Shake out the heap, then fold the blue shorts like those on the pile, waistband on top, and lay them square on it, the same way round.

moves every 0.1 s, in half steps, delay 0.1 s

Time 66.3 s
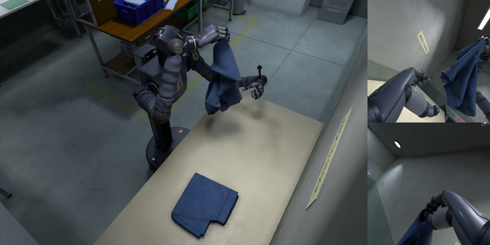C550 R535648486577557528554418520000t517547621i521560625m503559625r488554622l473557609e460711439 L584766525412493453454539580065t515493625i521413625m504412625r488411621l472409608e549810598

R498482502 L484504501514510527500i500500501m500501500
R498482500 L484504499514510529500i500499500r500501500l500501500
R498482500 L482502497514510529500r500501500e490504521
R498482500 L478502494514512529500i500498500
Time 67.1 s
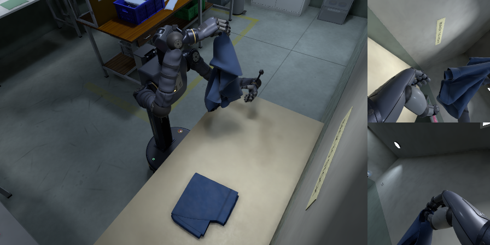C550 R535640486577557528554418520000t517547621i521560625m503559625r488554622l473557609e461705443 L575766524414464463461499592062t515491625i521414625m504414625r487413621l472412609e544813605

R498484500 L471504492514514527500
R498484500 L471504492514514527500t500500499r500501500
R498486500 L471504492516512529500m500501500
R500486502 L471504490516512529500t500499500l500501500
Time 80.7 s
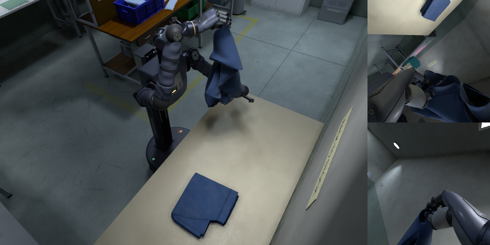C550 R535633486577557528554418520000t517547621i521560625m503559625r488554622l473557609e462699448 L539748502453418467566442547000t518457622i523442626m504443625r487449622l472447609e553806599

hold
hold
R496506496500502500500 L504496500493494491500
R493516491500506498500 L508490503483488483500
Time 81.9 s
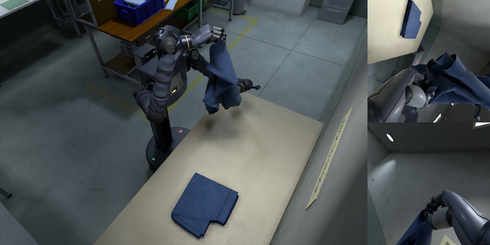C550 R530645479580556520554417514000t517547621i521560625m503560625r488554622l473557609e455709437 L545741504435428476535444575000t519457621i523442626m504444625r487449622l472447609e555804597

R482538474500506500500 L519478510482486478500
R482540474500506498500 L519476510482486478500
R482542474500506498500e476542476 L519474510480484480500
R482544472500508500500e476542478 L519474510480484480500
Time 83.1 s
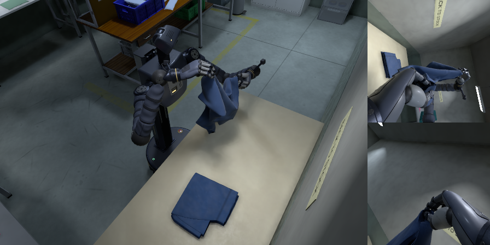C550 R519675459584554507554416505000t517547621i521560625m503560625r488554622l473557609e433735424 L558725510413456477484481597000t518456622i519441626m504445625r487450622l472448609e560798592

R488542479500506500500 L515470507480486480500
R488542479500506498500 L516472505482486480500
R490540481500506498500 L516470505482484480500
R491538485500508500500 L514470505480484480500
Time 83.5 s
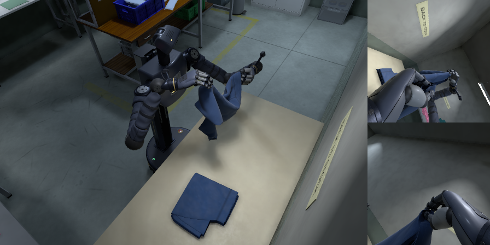C550 R516683455585553503553415502000t517547621i521560625m503560625r488554622l473557609e424742423 L561719512410465473473497596000t518456621i519441626m504445625r487450622l472448609e562796590

R491536487500508500500 L512470505480486478500
R493534489500506500500 L512472503482486478500
R499532494500506500500 L510468501490486475500
R504530498500506500500 L508464499496488472500
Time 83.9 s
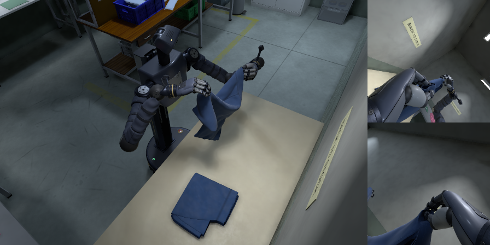C550 R515693451585553498553415499000t517547621i521560625m503560625r488554622l473557609e416747423 L564713512408478466462518591000t518456621i519441626m504445625r487450622l472448609e563793586

R506528502500504500500 L508460499501488470500
R506528504500504500500 L508460497501488470500
R504528504500506498500 L506458497501488470500
R504528502 L506456497501486470500
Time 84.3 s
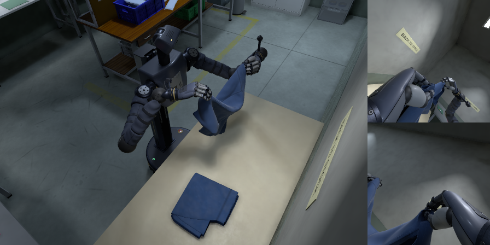C550 R516699452585553495553415497000t517547621i521560625m503560625r488554622l473557609e413750424 L566705511409499458460527587000t519456621i519441626m504445625r487450622l472448609e570782585

R506528502500504500500 L506454497501486470500
R508528505500506500500 L506454497501488470500
R507528507500506500500 L506454497501488470500
R507528507500504500500 L506452495499486470500
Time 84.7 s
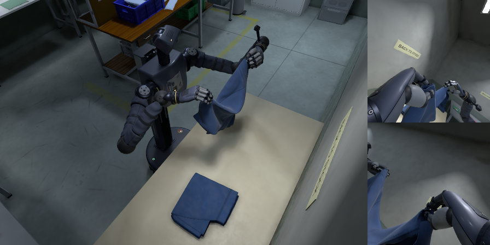C550 R518706452585552491552415494000t517547621i521560625m503560625r488554622l473557609e411753424 L568696510416520450459536584000t519455621i519441626m504445625r487450622l472448609e575769584

R506528504500504500500 L506452495499486470500
R506528504500504498500 L504452496501488470500
R508526505500506498500 L504454496501488470500
R507526507500506500500 L504454496501486470500m500509496
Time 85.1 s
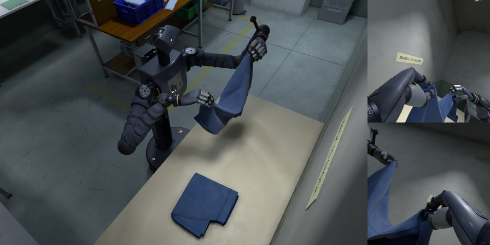C550 R519711453585552489551414493000t517547621i521560625m503560625r488554622l473557609e411756425 L570688508426537443460545580000t519455621i519441626m504445625r487450622l472448609e577755582

R507526507500504500500 L506454497501486470500
R507526507498504500500 L504454496501488470500
R505524506498506500500 L502454494499488470500i501521491
R506524504500506500500 L502456494499488470500t501477488
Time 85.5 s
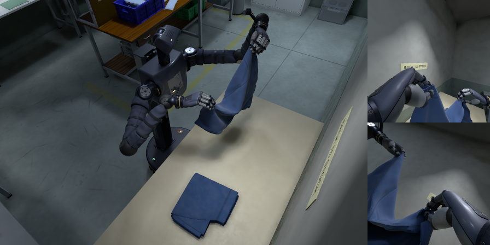C550 R521718454585551485550414491000t517547621i521560625m503560625r488554622l473557609e412759425 L572677507445554437465554577000t519455621i519441626m504445625r487450622l472448609e577741581

R508524505500504500500 L502458496501486470500l501501500
R507524507500504500500 L502460496501486470500
R505520506500506500500 L502462496501488468500r500501500
R506520504 L502464496499488468500
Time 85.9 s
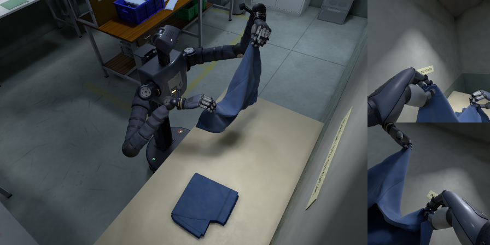C550 R523723455584551482550414489000t517547621i521560625m503560625r488554622l473557609e415763425 L573669505465565432472561574000t523456621i526442626m504447624r487450622l473448609e575729580

R506518504500504498500 L500468496499488470500i494520492
R503516506500506498500 L500470498501488470500t497476488
R504516504 L500472498501486470500
R504514502500504500500 L498474498499486470500i495521491
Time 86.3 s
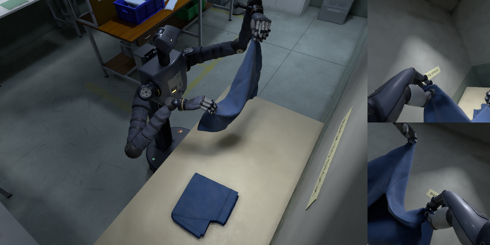C550 R524727456584550479549414487000t517547621i521560625m503560625r488554622l473557609e417767426 L575662504488571430480567572000t522455622i525441627m504450623r487451622l473449609e573721580

R504512504500506500500 L496476498499488470500l500501500
R504510504 L498482498500490472500r500501500
R502506502500502500500 L500488500500494482500t497476488i490519492m501503499
R500502500500502500500
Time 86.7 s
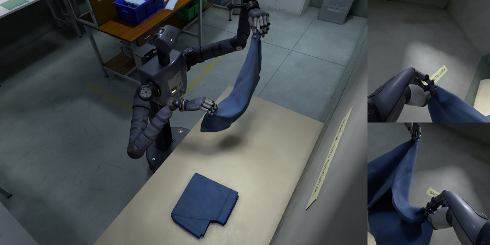C550 R525730457583550476548413486000t517547621i521560625m503560625r488554622l473557609e420769426 L575658504507571430488570570000t521454622i531444626m504451623r487451622l473449609e571716581

Lm500504498
Li494522491
hold
hold
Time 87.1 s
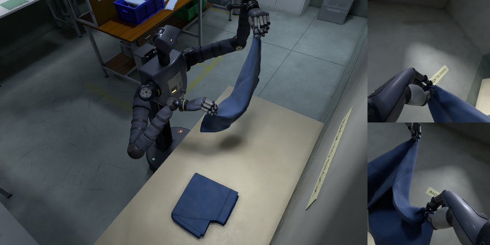C550 R525730457583550476548414485000t517547621i521560625m503560625r488554622l473557609e420769426 L576658504510571430490571570000t520454622i525441627m504451623r487452622l473450609e571715581

Ll500501500
Lt499476487m501505498r500501500
hold
hold
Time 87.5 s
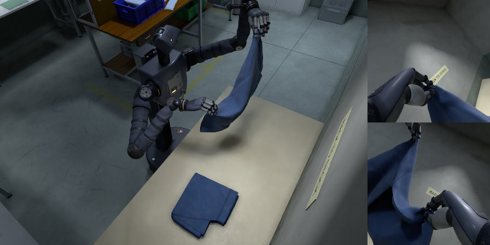C550 R525730457583550476548414486000t517547621i521560625m503560625r488554622l473557609e420769426 L576658504510571430490571570000t520454622i526442627m504451623r487452622l473450609e571715581

hold
hold
hold
hold
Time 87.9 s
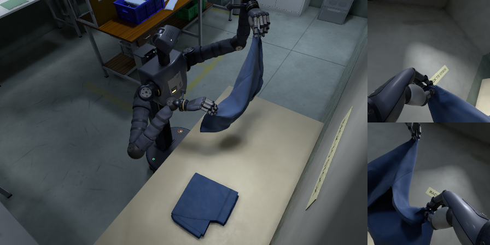C550 R525730456583550476548413486000t517547621i521560625m503560625r488554622l473557609e420769426 L576658504510571430490571570000t520454622i526442627m504451623r487453622l473451609e571715581

hold
hold
hold
hold
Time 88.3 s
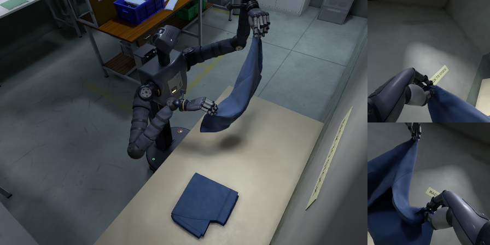C550 R525730456583550476548413486000t517547621i521560625m503560625r488554622l473557609e420769426 L576658504510571430490571570000t520454622i526442627m504451623r487453622l473451609e571715581

hold
hold
hold
hold
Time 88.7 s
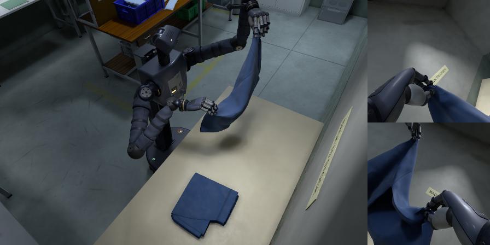C550 R525730456583550476548413486000t517547621i521560625m503560625r488554622l473557609e420769426 L576658504510571430490571570000t520454622i526442627m504451623r487453622l473451609e571715581

hold
hold
hold
hold
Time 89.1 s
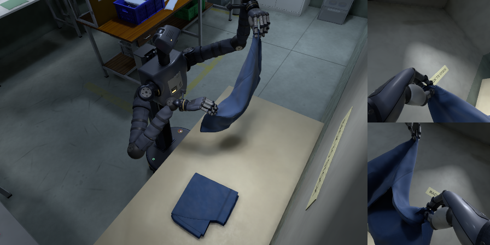C550 R525730456583550476548414486000t517547621i521560625m503560625r488554622l473557609e420769426 L576658504510571430490571570000t520454622i526442627m504451623r487453622l473451609e571715581

hold
hold
hold
hold
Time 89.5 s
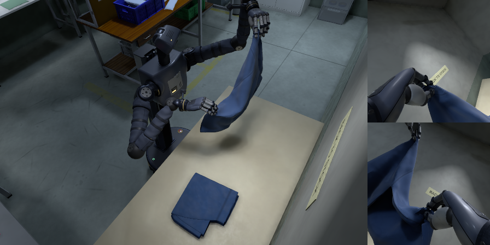C550 R525730456583550476548414486000t517547621i521560625m503560625r488554622l473557609e420769426 L576658504510571430490571570000t520454622i526442627m504451623r487453622l473451609e571715581

hold
hold
hold
hold
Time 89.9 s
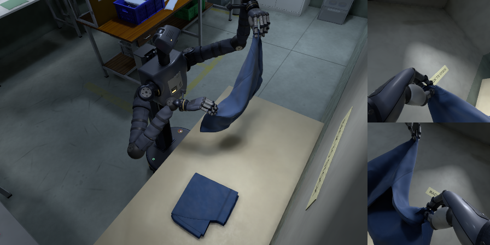C550 R525730456583550476548413486000t517547621i521560625m503560625r488554622l473557609e420769426 L576658504510571430490571570000t520454622i526442627m504451623r487453622l473451609e571715581

hold
hold
hold
hold
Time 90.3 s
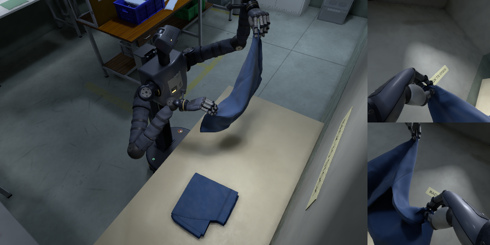C550 R525730456583550476548413486000t517547621i521560625m503560625r488554622l473557609e420769426 L576658504510571430490571570000t520454622i526442627m504451623r487453622l473451609e571715581

hold
hold
hold
hold
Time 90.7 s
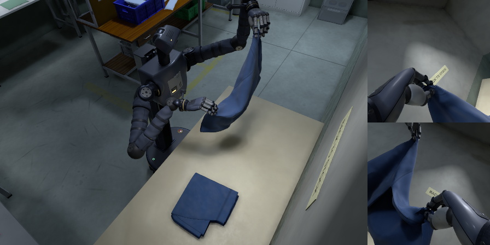C550 R525730456583550476548413486000t517547621i521560625m503560625r488554622l473557609e420769426 L576658504510571430490571570000t520454622i526442627m504451623r487453622l473451609e571715581

hold
hold
hold
hold
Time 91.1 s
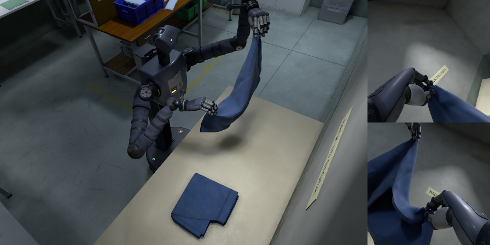C550 R525730456583550476548413486000t517547621i521560625m503560625r488554622l473557609e420769426 L576658504510571430490571570000t520454622i526442627m504451623r487453622l473451609e571715581

hold
hold
hold
hold
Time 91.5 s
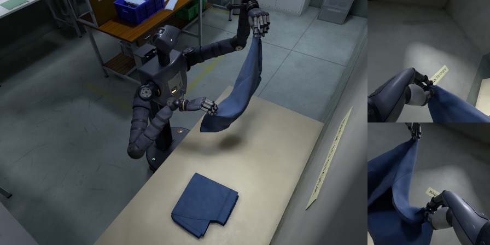C550 R525730456583550476548414486000t517547621i521561625m503560625r488554622l473557609e420769426 L576658504510571430490571570000t520454622i526442627m504451623r487453622l473451609e571715581

hold
hold
hold
hold
